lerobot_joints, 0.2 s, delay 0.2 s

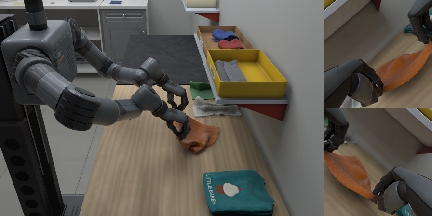R joints 70 68 -97 124 21 -56 96, 557 -122 103, 11 1 -99, 99 9 11, 0, tips 16 45 121, 24 58 124, 6 57 124, -13 53 121. L joints 24 31 -43 115 10 -77 48, 566 67 102, 10 -2 -99, -98 18 -10, 0, tips 18 -44 121, 24 -58 124, 6 -56 123, -13 -52 121. Torso joints 682. Base. Camera 477 -1061 782, 1 86 -51, 100 -1 0
{"right_j1.pos": 70.0, "right_j2.pos": 68.3, "right_j3.pos": -96.6, "right_j4.pos": 123.8, "right_j5.pos": 21.0, "right_j6.pos": -56.3, "right_j7.pos": 95.8, "right_grip.pos": 0, "right_thumb_x.pos": 16.2, "right_thumb_y.pos": 44.8, "right_thumb_z.pos": 120.6, "right_index_x.pos": 24.5, "right_index_y.pos": 58.1, "right_index_z.pos": 124.5, "right_middle_x.pos": 5.6, "right_middle_y.pos": 57.1, "right_middle_z.pos": 124.0, "right_ring_x.pos": -13.1, "right_ring_y.pos": 52.7, "right_ring_z.pos": 121.1, "left_j1.pos": 24.4, "left_j2.pos": 31.3, "left_j3.pos": -43.0, "left_j4.pos": 114.5, "left_j5.pos": 9.7, "left_j6.pos": -76.6, "left_j7.pos": 47.5, "left_grip.pos": 0, "left_thumb_x.pos": 17.6, "left_thumb_y.pos": -44.2, "left_thumb_z.pos": 120.5, "left_index_x.pos": 24.5, "left_index_y.pos": -57.8, "left_index_z.pos": 124.4, "left_middle_x.pos": 5.6, "left_middle_y.pos": -56.0, "left_middle_z.pos": 123.4, "left_ring_x.pos": -13.0, "left_ring_y.pos": -52.2, "left_ring_z.pos": 120.8, "t1.pos": 681.8, "forward.pos": 0.0, "left.pos": 0.0, "turn_left.pos": 0.0}

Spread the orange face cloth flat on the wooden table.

{"right_j1.pos": 75.5, "right_j2.pos": 71.8, "right_j3.pos": -93.7, "right_j4.pos": 126.3, "right_j5.pos": 29.1, "right_j6.pos": -55.7, "right_j7.pos": 89.8, "right_grip.pos": 0, "right_thumb_x.pos": 22.1, "right_thumb_y.pos": 72.3, "right_thumb_z.pos": 105.3, "right_index_x.pos": 22.5, "right_index_y.pos": 36.8, "right_index_z.pos": 115.3, "right_middle_x.pos": 5.6, "right_middle_y.pos": 46.0, "right_middle_z.pos": 119.0, "right_ring_x.pos": -13.1, "right_ring_y.pos": 51.7, "right_ring_z.pos": 121.1, "left_j1.pos": 28.1, "left_j2.pos": 30.8, "left_j3.pos": -39.8, "left_j4.pos": 118.4, "left_j5.pos": 11.5, "left_j6.pos": -83.5, "left_j7.pos": 47.5, "left_grip.pos": 0, "left_thumb_x.pos": 21.7, "left_thumb_y.pos": -72.1, "left_thumb_z.pos": 105.5, "left_index_x.pos": 22.5, "left_index_y.pos": -36.1, "left_index_z.pos": 114.3, "left_middle_x.pos": 5.6, "left_middle_y.pos": -46.2, "left_middle_z.pos": 118.6, "left_ring_x.pos": -13.0, "left_ring_y.pos": -51.2, "left_ring_z.pos": 120.8, "t1.pos": 680.9, "forward.pos": 0.0, "left.pos": 0.0, "turn_left.pos": 0.0}
